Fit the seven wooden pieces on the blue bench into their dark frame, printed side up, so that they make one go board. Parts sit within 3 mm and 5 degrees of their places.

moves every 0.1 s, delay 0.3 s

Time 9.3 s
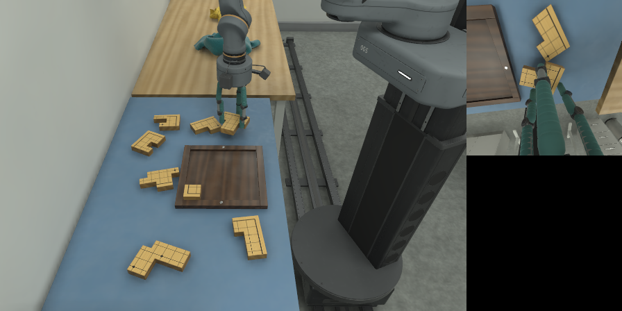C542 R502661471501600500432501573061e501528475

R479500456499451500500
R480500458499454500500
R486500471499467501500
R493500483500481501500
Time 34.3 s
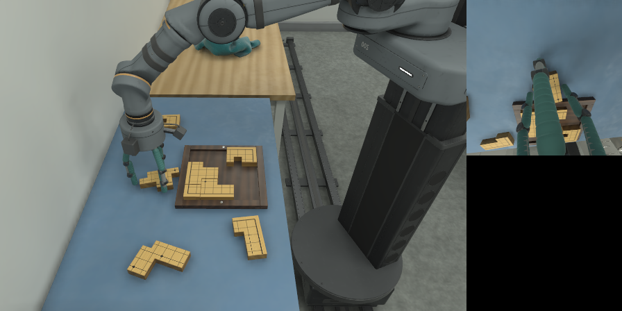C542 R449670415500600500433500575085e496561420

hold
hold
hold
hold
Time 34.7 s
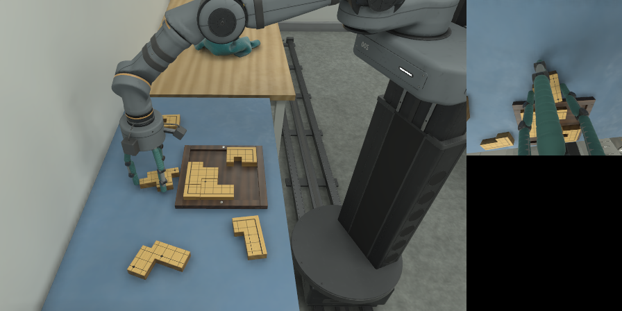C542 R449670415500600500433500575077e496561420

hold
hold
hold
R500494500
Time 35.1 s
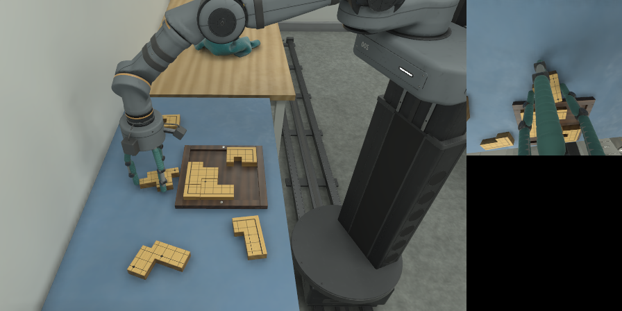C542 R449670415500600500433500575076e496561420

R500487500
R503481500500498500500
R508479501500495500500
R520486501500487500500
R534494501500479499500
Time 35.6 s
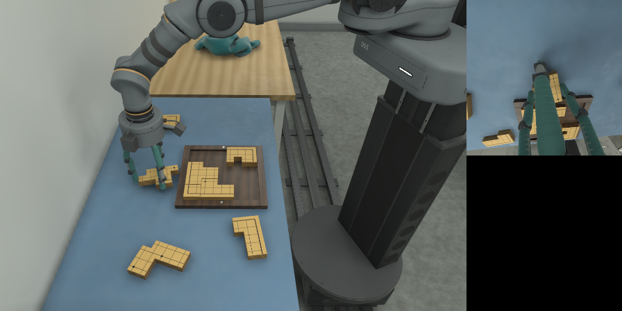C542 R449666415500600500433500574076e496558419

R548499501500471499500e518473493
R557500502501466499500e521472493
R562500502501464499500
R562500502501463499500
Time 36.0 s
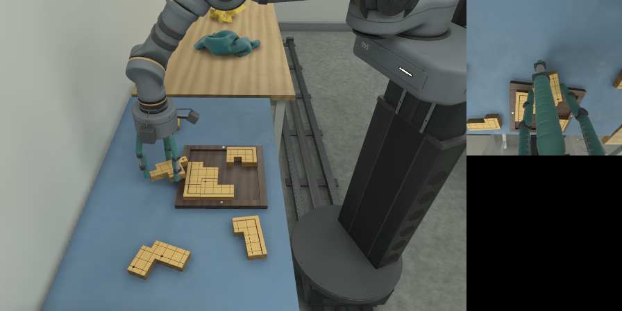C542 R459661416499600499417500556076e498545418

R561501503501463498500
R561501502501463498500e515487500
R554500502501467499500
R546500502500471499500
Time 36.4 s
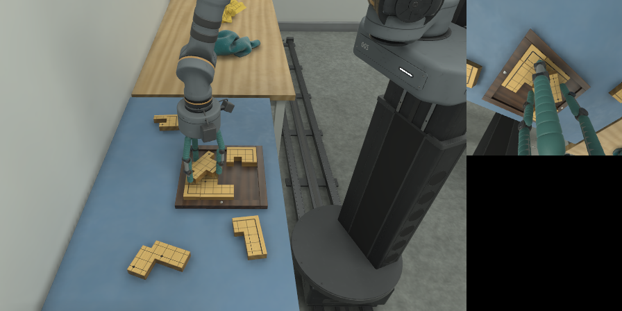C542 R482661416498600499401498512076e507533416

R532501501500480498500e510497502
R517501501500489499500e505500502
R508502501e499501502
R504504502500499499500
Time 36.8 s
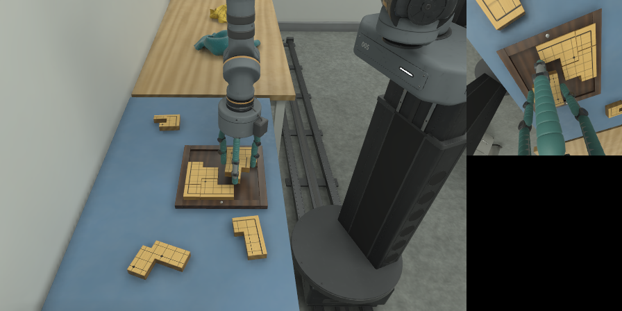C542 R507661418499600499409499459076e513529418

R501504502
hold
R500500500
hold
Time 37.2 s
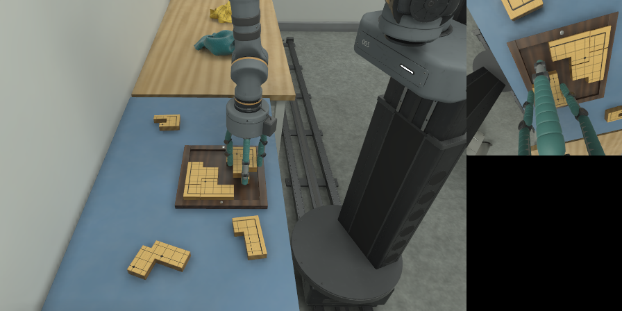C542 R510662418500600500412500453076e513529419

hold
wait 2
R502500501
R503501501
hold
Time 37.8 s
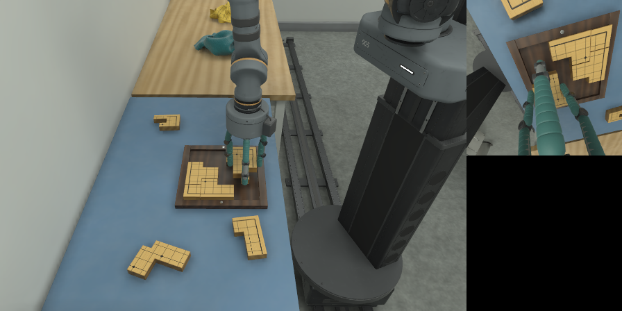C542 R510663418500600500412500453076e513530419

R501502500
R500504500
R500505500
R500506500
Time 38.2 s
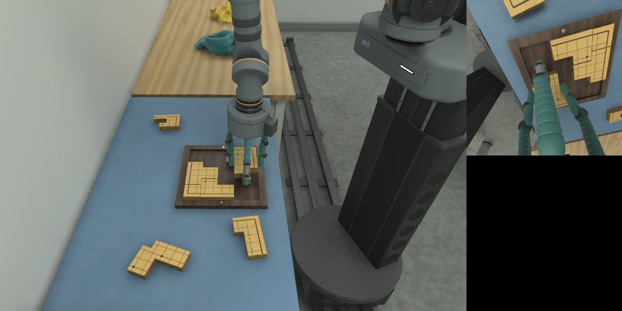C542 R511663419500600499412500453076e513530419

R500506500
R500505500
R500505500
R500505501
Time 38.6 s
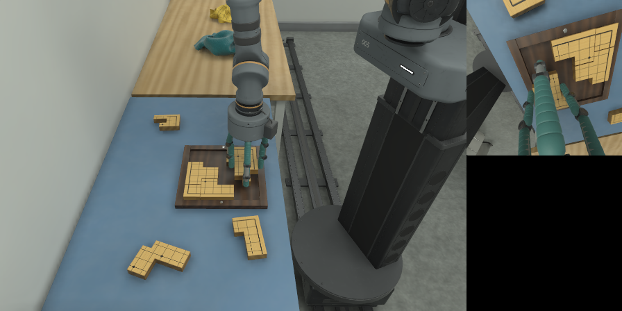C542 R511665419500600499412500453076e513532419

R500503501
R500502501
hold
hold
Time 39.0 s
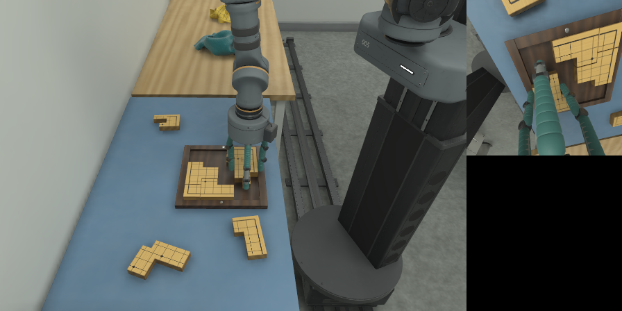C542 R511668419500600500412500453076e512535419

hold
R501501500500500500510
R500501500500500500508
hold
R500500500
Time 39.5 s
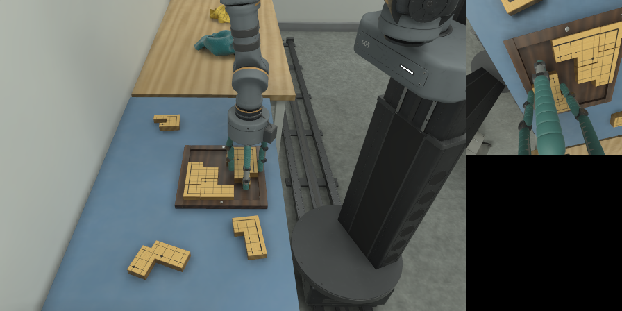C542 R511668419500600500412500453076e512535420

hold
hold
hold
R500492500
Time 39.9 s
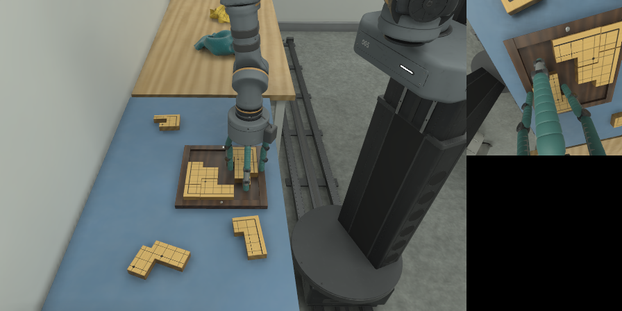C542 R512669419500600500412500453084e512536420

R500485499500501500497
R501485492500506500500
R502489483500514500500
R504494467500527500500
R505498452500539500500
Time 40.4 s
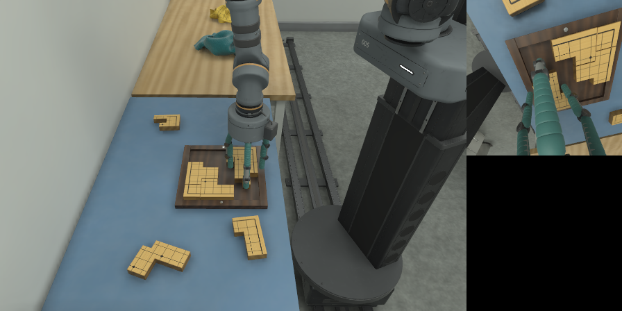C542 R511665419500600500411500454084e513532419

R506500444500546500500
R507500441500550500500
R507500441500550500500
R507500442499548500500
